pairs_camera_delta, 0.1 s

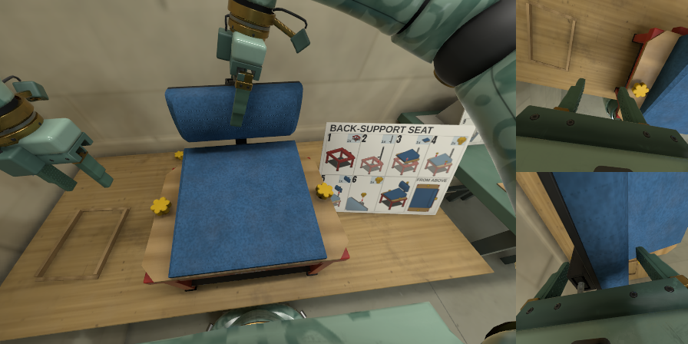R -46 -142 361, -26 64 73, 12 77 -63, 110. L -320 18 326, 1 61 79, 99 -9 7, 56. Base. Camera 568, 0 -62 -78

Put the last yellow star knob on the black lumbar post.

R: position x=+2 y=-12 z=-16 | L: position x=-2 y=-10 z=+30 rotation rx=+1.7 ry=-0.8 rz=-0.1 | base forward=+0 left=+0 turn_left=+0.0
